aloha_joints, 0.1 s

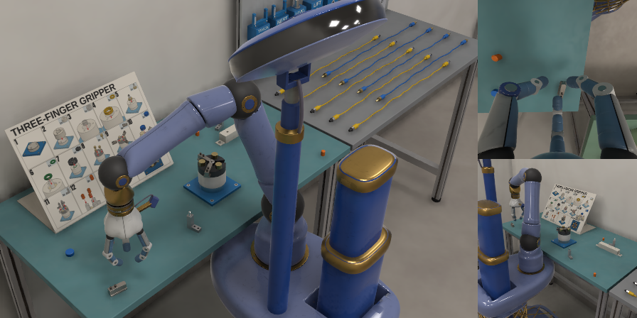R joints -28 15 45 102 -11 68 -71, 225 377 80, 0 -1 -100, -85 53 0, 34, tips 0 -25 146, 22 13 146, -22 13 147. Torso joints 390. Base. Camera -679 967 1170, 54 -58 -61, -73 -68 1
[-0.495, 0.258, 0.784, 1.776, -0.198, 1.195, -1.246, 0.24, 0.000, -0.025, 0.146, 0.022, 0.013, 0.146, -0.022, 0.013, 0.147, 0.390, 0.000, 0.000, 0.000]

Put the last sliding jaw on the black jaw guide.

[-0.576, 0.393, 0.817, 1.695, -0.305, 1.184, -1.376, 0.24, 0.000, -0.025, 0.146, 0.022, 0.013, 0.146, -0.022, 0.013, 0.147, 0.390, 0.000, 0.000, 0.000]
